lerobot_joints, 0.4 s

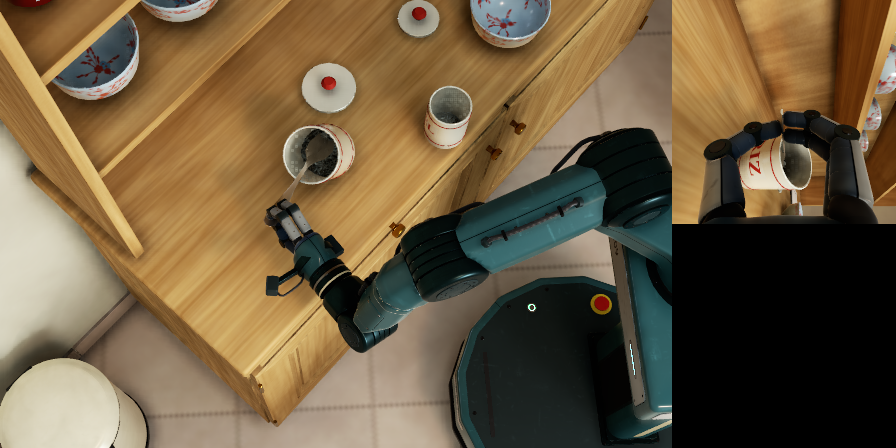R joints 35 -52 99 65 74 -81 -6, 618 -166 1020, 58 -81 -8, -9 -16 98, 0, tips 0 -9 108, 10 5 109, -10 5 109. Torso joints 899. Camera 548 344 2408, -2 -33 -94, -100 5 0
{"j1.pos": 34.6, "j2.pos": -51.9, "j3.pos": 98.5, "j4.pos": 65.4, "j5.pos": 73.8, "j6.pos": -80.7, "j7.pos": -5.6, "grip.pos": 0, "thumb_x.pos": 0.0, "thumb_y.pos": -8.6, "thumb_z.pos": 108.2, "index_x.pos": 9.7, "index_y.pos": 5.1, "index_z.pos": 109.5, "middle_x.pos": -9.7, "middle_y.pos": 5.1, "middle_z.pos": 109.3, "t1.pos": 899.1}

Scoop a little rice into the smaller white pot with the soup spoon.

{"j1.pos": 32.2, "j2.pos": -50.2, "j3.pos": 98.2, "j4.pos": 64.7, "j5.pos": 74.8, "j6.pos": -82.4, "j7.pos": -10.6, "grip.pos": 0, "thumb_x.pos": 0.0, "thumb_y.pos": 5.7, "thumb_z.pos": 96.2, "index_x.pos": 9.7, "index_y.pos": -9.8, "index_z.pos": 98.4, "middle_x.pos": -9.7, "middle_y.pos": -5.5, "middle_z.pos": 102.5, "t1.pos": 899.2}
